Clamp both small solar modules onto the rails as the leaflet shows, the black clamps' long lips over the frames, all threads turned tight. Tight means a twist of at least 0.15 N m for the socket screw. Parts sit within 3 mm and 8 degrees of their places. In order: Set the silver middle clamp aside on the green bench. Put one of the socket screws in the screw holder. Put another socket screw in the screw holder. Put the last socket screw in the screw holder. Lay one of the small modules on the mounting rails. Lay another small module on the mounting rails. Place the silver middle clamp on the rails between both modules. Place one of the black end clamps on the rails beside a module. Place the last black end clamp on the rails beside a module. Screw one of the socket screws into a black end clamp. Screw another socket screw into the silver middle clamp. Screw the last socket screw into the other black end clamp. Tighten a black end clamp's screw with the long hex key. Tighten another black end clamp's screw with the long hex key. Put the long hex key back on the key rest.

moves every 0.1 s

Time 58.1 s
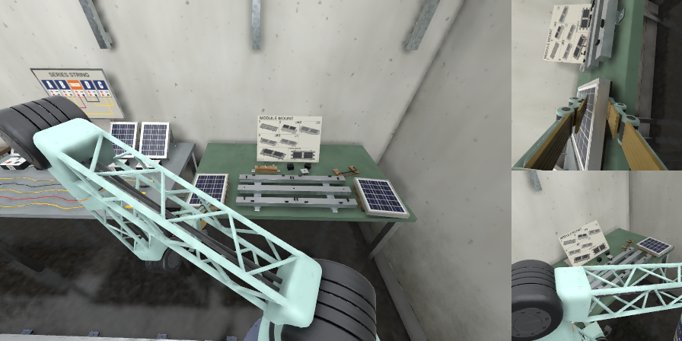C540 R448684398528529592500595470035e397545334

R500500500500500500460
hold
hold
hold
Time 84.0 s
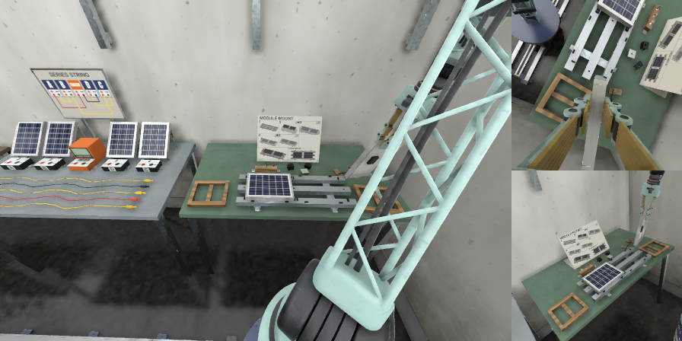C540 R647612433482598512470483594023e599471344

R443489500498478500500
R443490500498477500500
R442491499498477500500
R442491499499477500500
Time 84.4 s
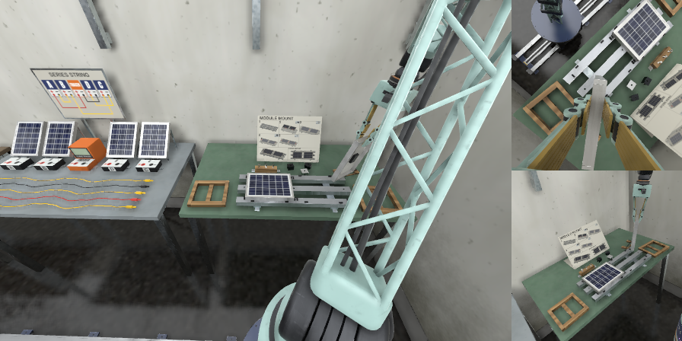C540 R623609433481598502441487579023e586466345

R442492500499477500500
R442492499498476500500
R442494500498476500500
R442495500498476501500
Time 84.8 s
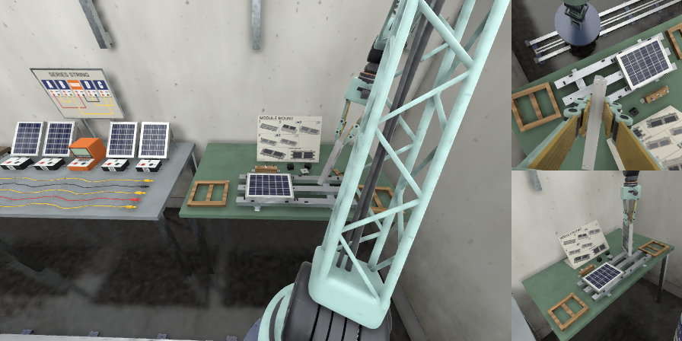C540 R598607433484598492416491554023e572463347

R442496500499475501500
R443497500499474502500
R445499499498474501500
R452502499497475501500
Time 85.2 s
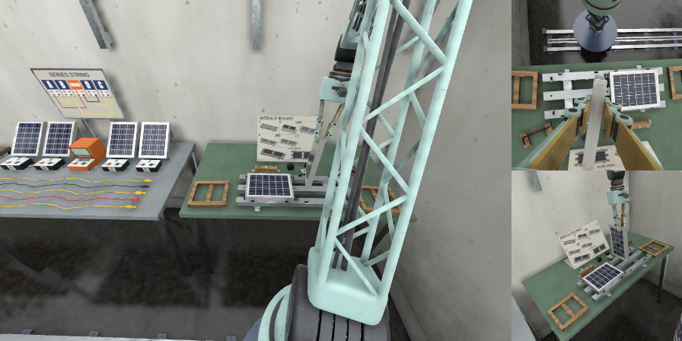C540 R575606432490598483402493519023e559461349

R467509500498480502500
R482514501499487503500
R494513500
R499508500500499501500
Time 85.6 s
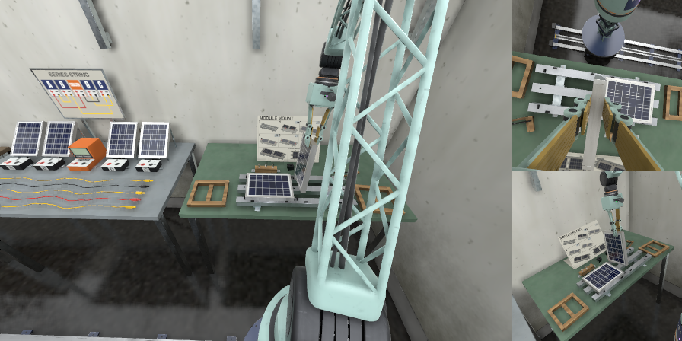C540 R568612432491597479400491503023e554464354

hold
R500499500
hold
hold
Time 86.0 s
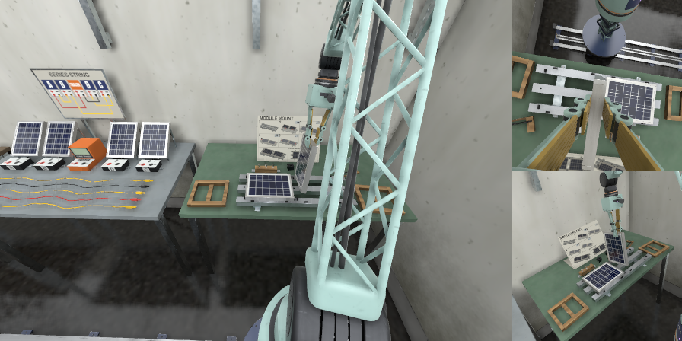C540 R568613432492597479400492502023e554464354

R501501500
R501503500500500501500
R500505500
R500506499
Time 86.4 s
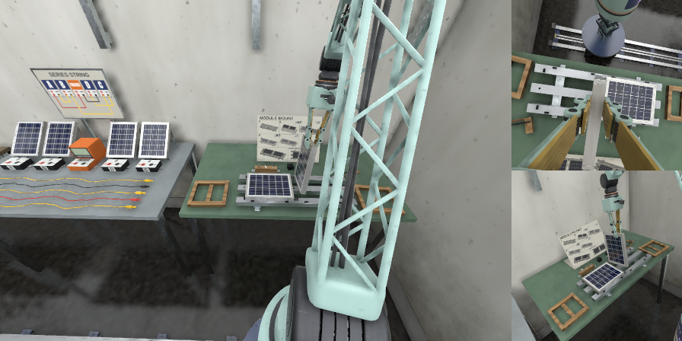C540 R568615432491597479400491502023e555465356

R501507496502500500500
R502506491504500501500
R503505485507501502500
R504506480508501502500
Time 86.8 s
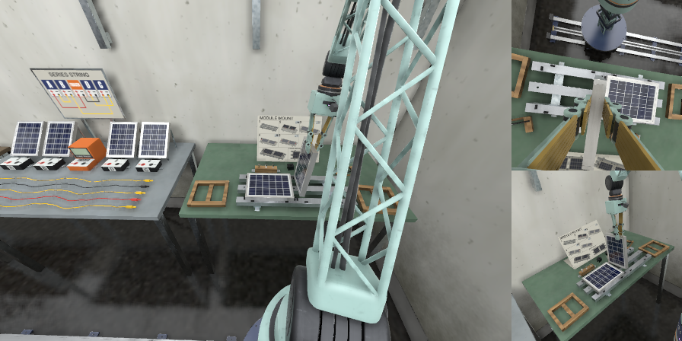C540 R569619428489599488401489502023e555462351

R505507477508501502500
R506507479507501503500
R512507483505501506500
R520506488503500510500
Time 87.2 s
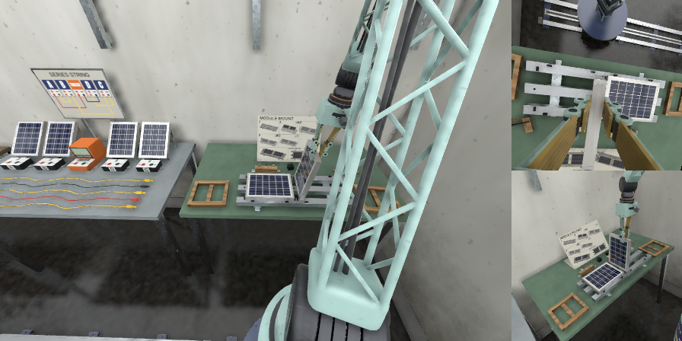C540 R572622420484599499401484502023e559457341

R530507493501500514500
R535508496500501516500
R538512500500501517500
R537515500500501518500
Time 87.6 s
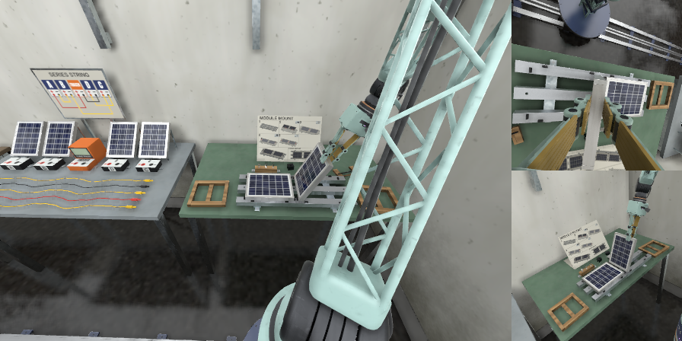C540 R587626418457590500410457502023e578464346

R535518499501501518500
R533521499501501518500
R530523499501501517500
R528525500500501517500
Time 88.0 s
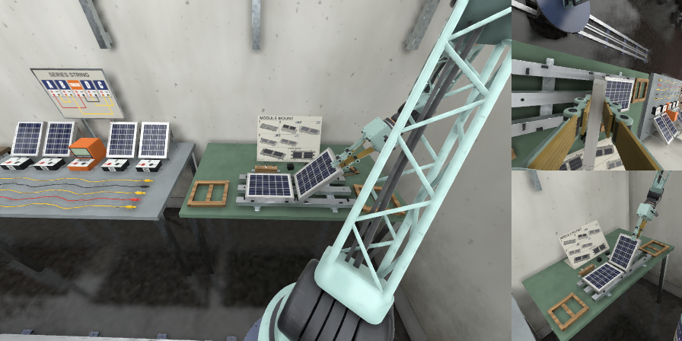C540 R600635418433574501426433501024e604482355

R525527499500501516500
R522528499500501516500
R520529499500501516500
R517530500500501515500
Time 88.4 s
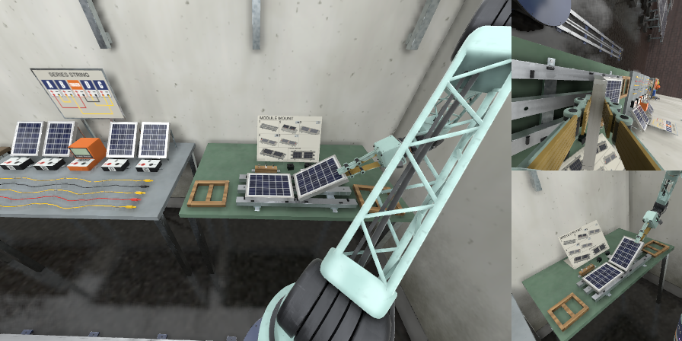C540 R610647418416554501446416501023e627506363

R515530499501501515500
R512529500500501514500
R510528500500501513500
R507523500501501509500
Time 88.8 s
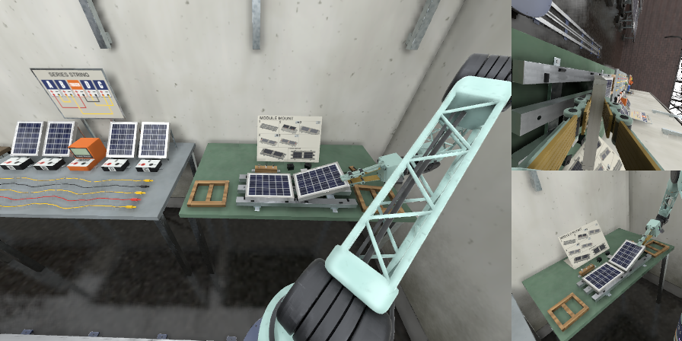C540 R616659417406534501466406500023e643532369

R503515499500501505500
R500506500
hold
R499500500500500498500
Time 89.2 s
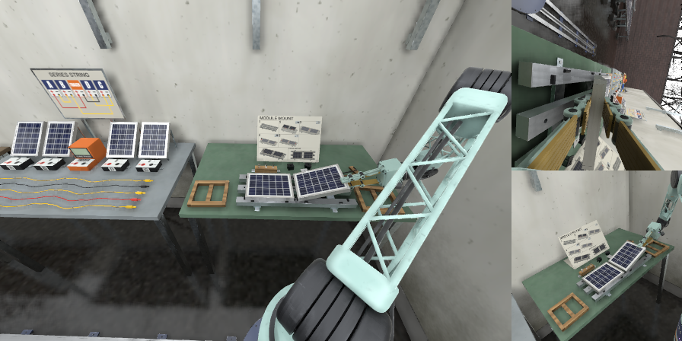C540 R616662417405531502469405501023e647539370

hold
hold
hold
R500500500500500499519
hold
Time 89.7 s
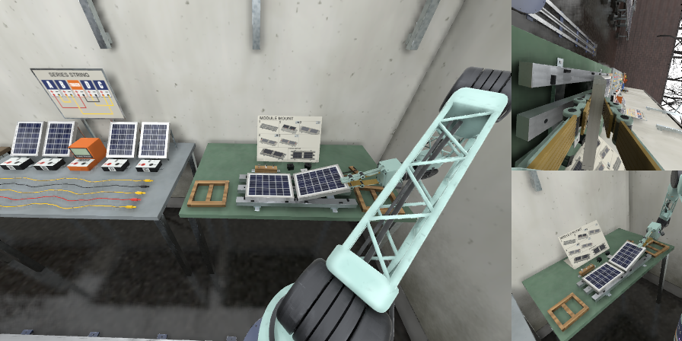C540 R616662417405531502469405501031e647539370

hold
R499499500
R500502500
R500508500
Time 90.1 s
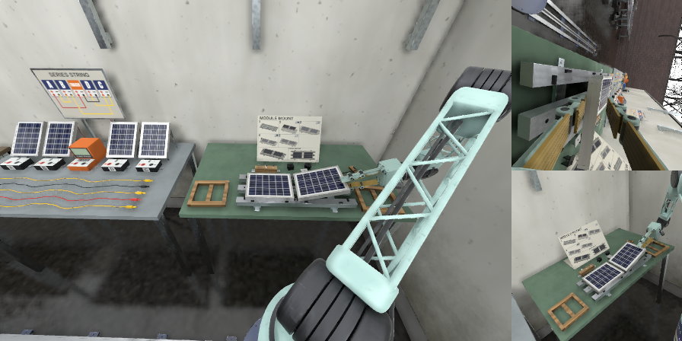C540 R617663417405532502468405501043e647539370

R501515500500501501500
R502519500
R503520500
R503521500500500500500
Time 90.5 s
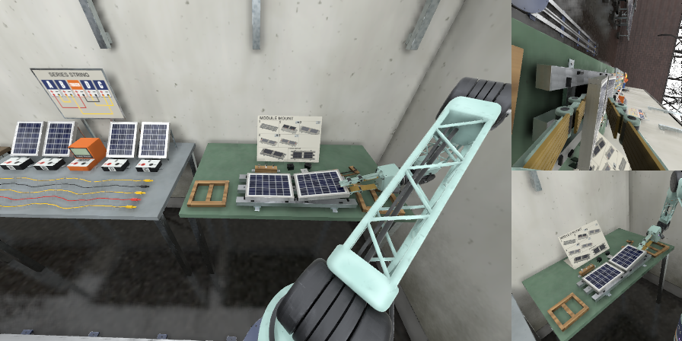C540 R618671417405531503469405501043e649546371

R503520500
R502516500
R502512499
R501509500
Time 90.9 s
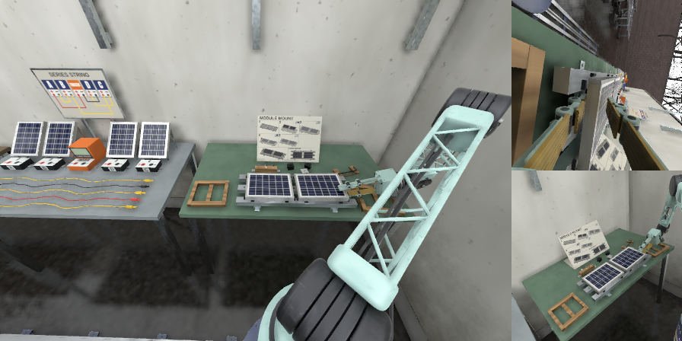C540 R619678417405530502470405501043e651552372

R501507500
R500506500
R501505500
hold
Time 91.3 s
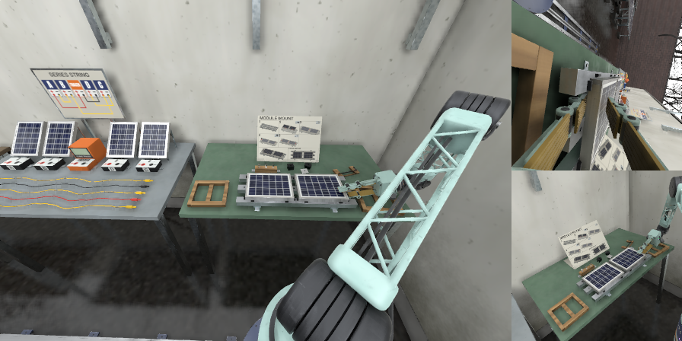C540 R619680417405530503470405501043e652555373

hold
hold
R506499499
R513498499
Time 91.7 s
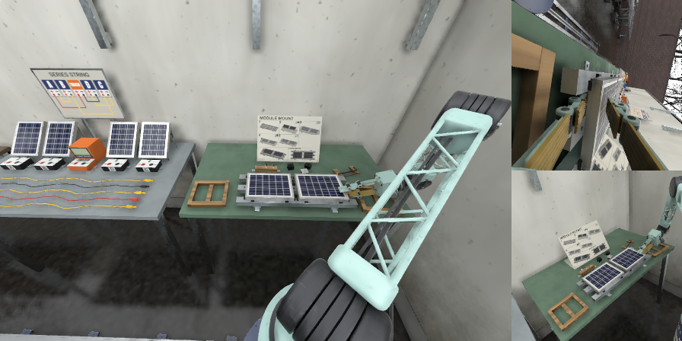C540 R621680417405531503469405501043e652555372

R521495499
R523489500500500499511
R515473503498499494500
R503459507496497488500
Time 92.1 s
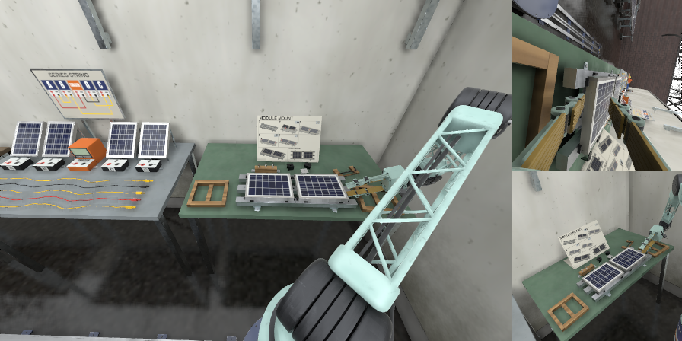C540 R628672418407536501464407503054e653551369

R488460514495495482500
R481469521494494478500
R475476526494493475500
R470480531495492473500
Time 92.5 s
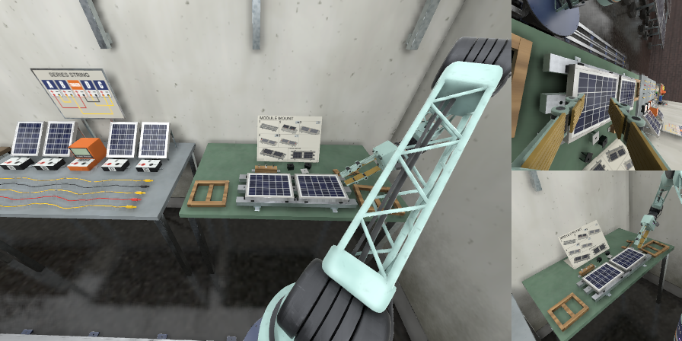C540 R620659427423563491437423505054e634524373

R466485536497492472500
R463491539499493472500
R463494539501494473500
R462499540503495474500
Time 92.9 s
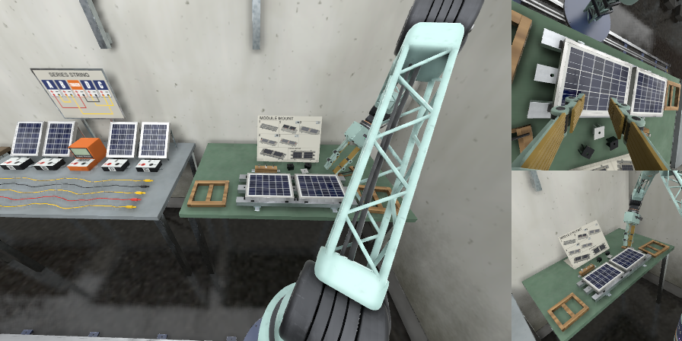C540 R604656443453587483412453499054e604505381

R461503542505495475500
R460509542508495477500
R460515543510496479500
R463524539510497481500
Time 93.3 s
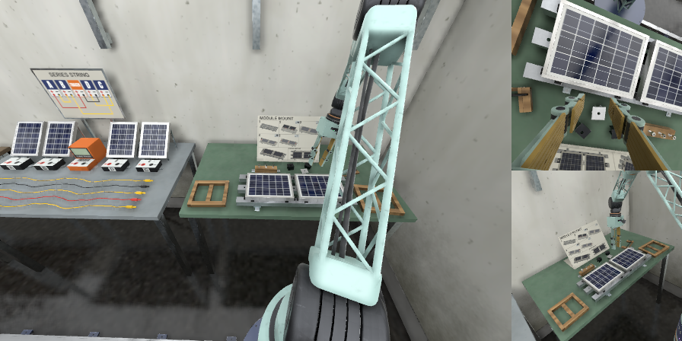C540 R588660461484598490402483490054e577497387

R467532536511498483500
R476535525509499488500
R487531513506500493500
R497521504504500497500
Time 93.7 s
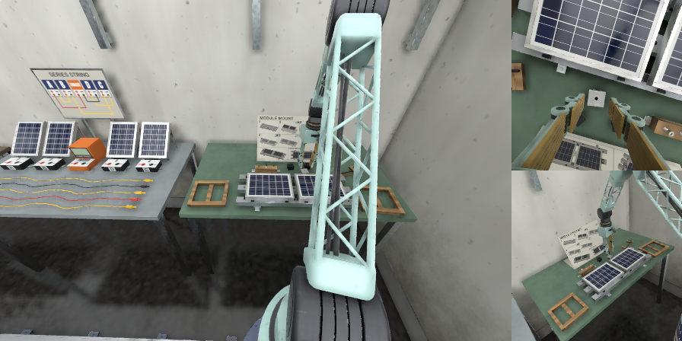C540 R579674470500600498401500487054e563501394

R500510500
hold
hold
hold
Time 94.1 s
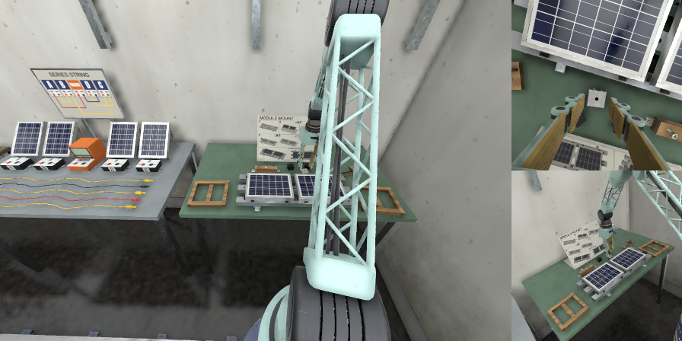C540 R579675470500600500401500487054e562501394

hold
R500504500
R501509499
R501515499
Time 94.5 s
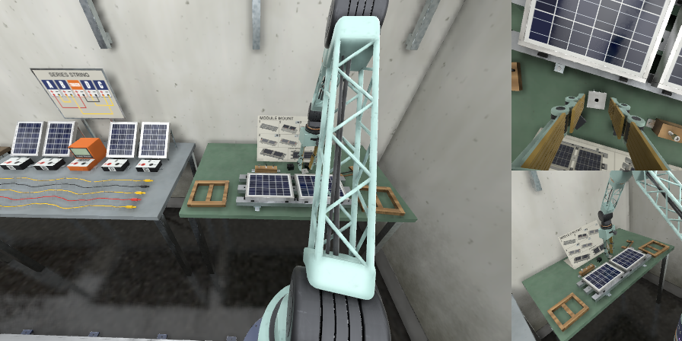C540 R579676470500600500401500487054e563502395

R500517499
R500514500
R500508500
R500503500
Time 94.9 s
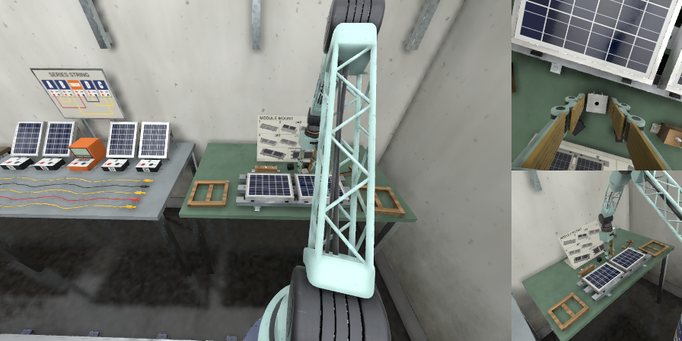C540 R579682470500600500401500487054e563505397

hold
R500500500
R500499500500500500460
R500500500500500500460
R500500500500500500460
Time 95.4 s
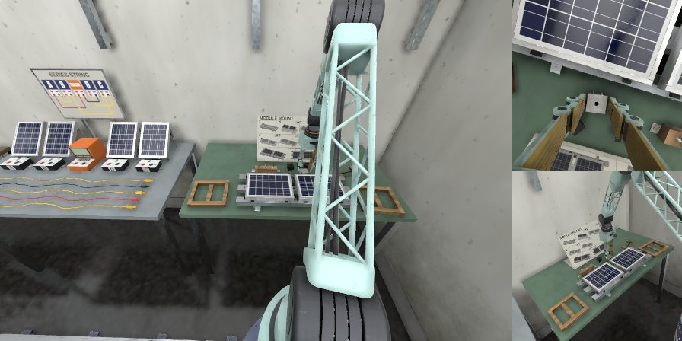C540 R579682470500600500401500487043e563505398

R500500500500500500460
R500500500500500500490
R500500500500500500490
R500500500500500500490
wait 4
R500487500
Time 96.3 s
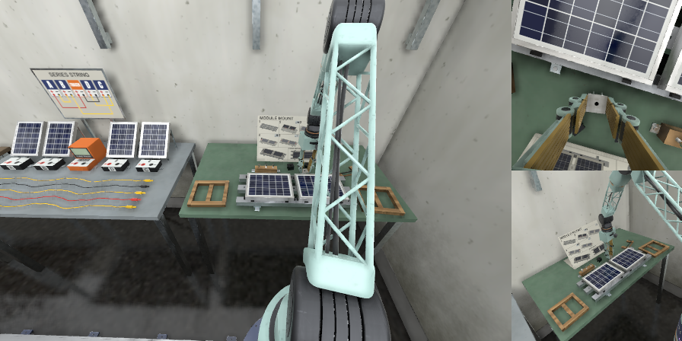C540 R579682470500600500401500487041e563505397

R499474498501501499500
R493461488502503497500
R486458478502504495500
R480458467501504494500
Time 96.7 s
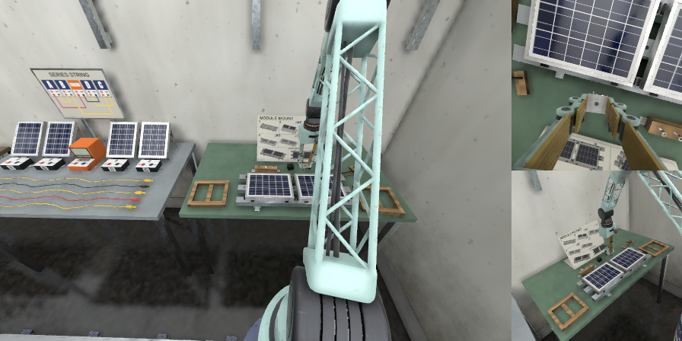C540 R576668465504600504400504491041e559493388

R476464461499504495500
R473473456498505495500
R471479453498504495500
R469486451498504495500
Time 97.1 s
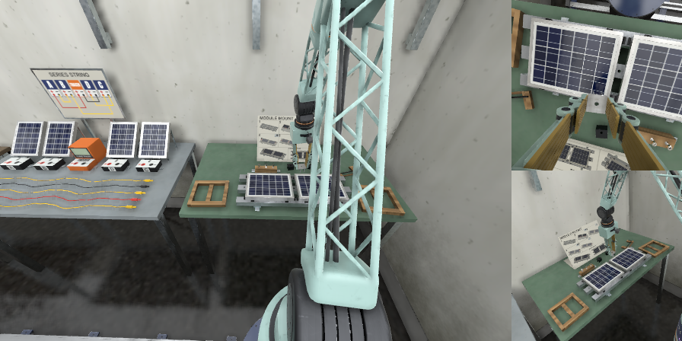C540 R564654445513599506401513498041e547477373

R470496451497504496500
R475513460495504497500
R483527472494503498500
R491529486
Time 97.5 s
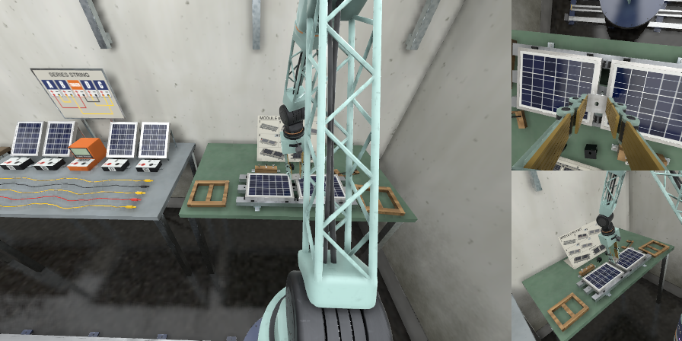C540 R555661430518598501402518502041e538473370

R497519494
R500508498500501501500
hold
R500500500
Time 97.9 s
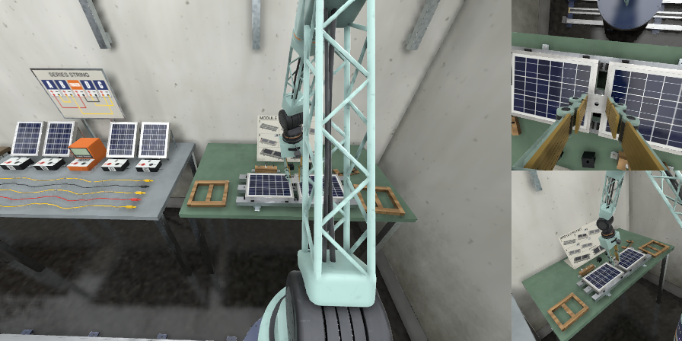C540 R554664429517599500402517503041e538477374

hold
hold
R500502500
R499504500500501500500
R499505500
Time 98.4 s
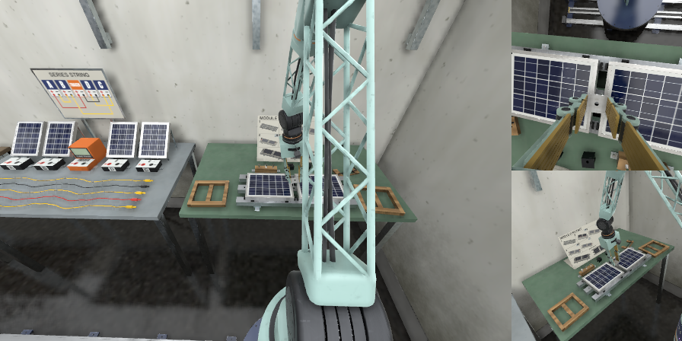C540 R554664429517599500402517503041e538477374

R498504500
R498503500
R497502500
R499502500500500503500
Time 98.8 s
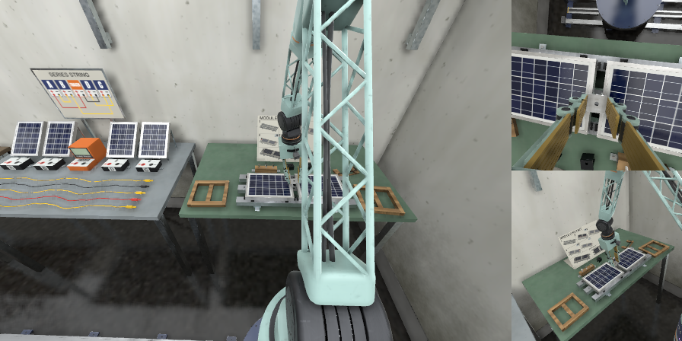C540 R553666429517598499402517504041e538478375

R501502500500500505500
R503502500500500507500
R503502499500500507500
R504503499500500507500
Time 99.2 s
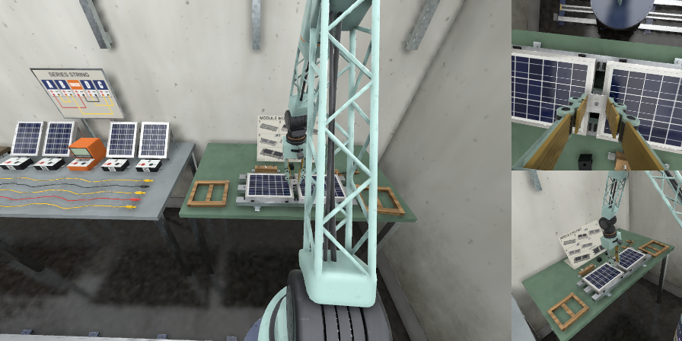C540 R554667429508600499400508503041e543478375

R503504500501500506500
R502503501501500505500
R502502501501500504500
R501501500
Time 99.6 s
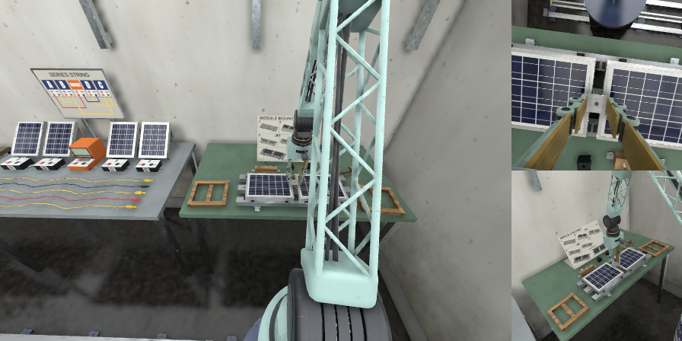C540 R555668430501600500400501504041e548479376

R501501500500500501500
hold
R500500500
hold
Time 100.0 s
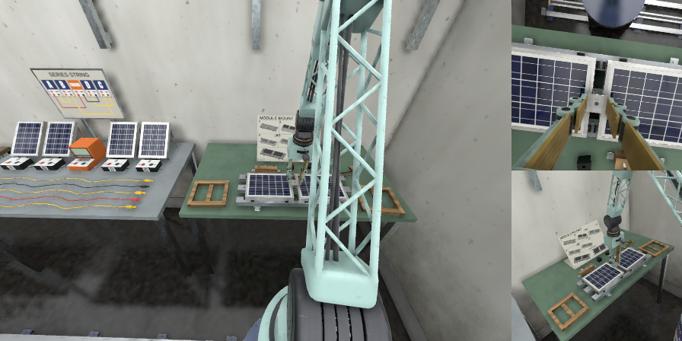C540 R555669429500600500400500504041e549479376

R500501500
R500503500
R500506500
R500507499
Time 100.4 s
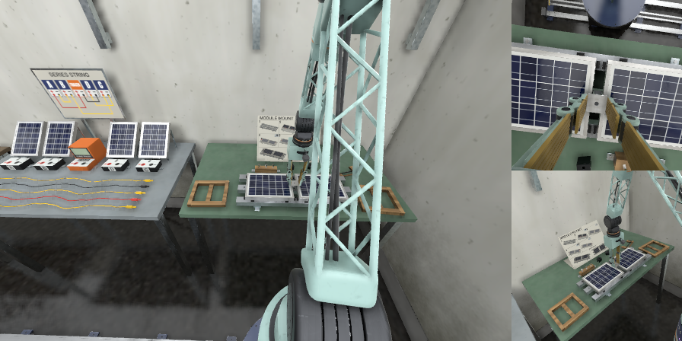C540 R555670430500600500400500504041e549480377

R500507500
R500505500500500500512
hold
hold
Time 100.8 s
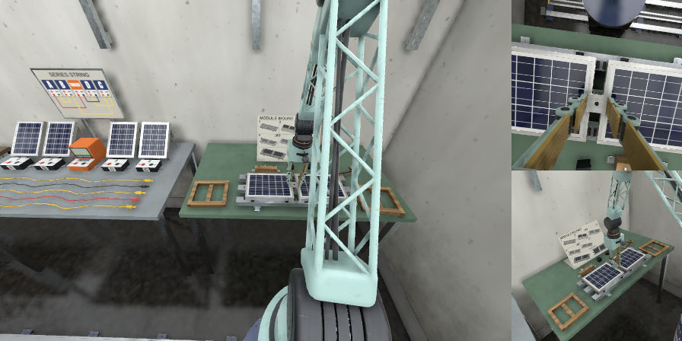C540 R555672429500600500400500504048e549481378

hold
R500498501
R500489504500499500500
R501480512500498500500
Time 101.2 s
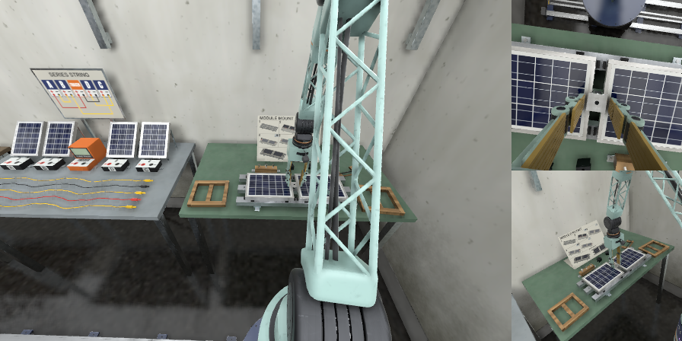C540 R555670430500600500400500503053e549480377

R502482530500496500500
R503490548501495500500
R504499557501494500500
R504502558501494500500
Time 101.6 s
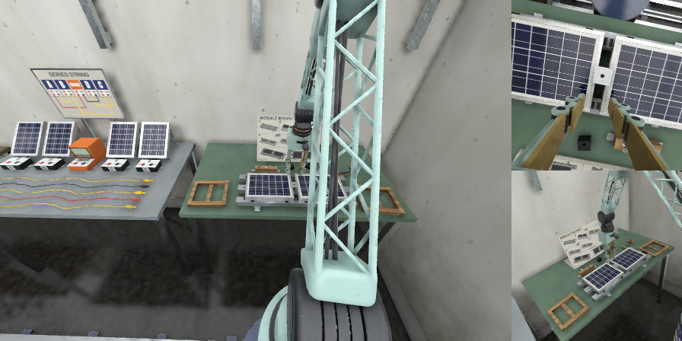C540 R556665444500600500400500497053e549483380

R504507559502494500500
R504510559502495500500
R505513558502495499500
R504516555502494499500
